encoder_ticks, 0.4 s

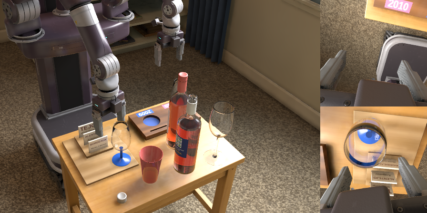R joints -15 42 21 83 0 32 -1, 499 -73 621, 4 1 -100, 26 -96 0, 85. L joints 27 11 32 127 0 11 -27, 280 302 658, 0 0 -100, 0 -100 0, 94. Torso joints 468. Base. Camera 1357 -473 1416, -66 46 -60, 54 84 5
1880,2531,2284,2989,2049,2411,2042,85,2357,2170,2408,3493,2047,2169,1740,94,468,0,0,2048

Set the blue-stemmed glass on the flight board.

1878,2650,2243,2861,2047,2459,2048,85,2357,2169,2408,3493,2047,2169,1739,94,468,0,0,2048
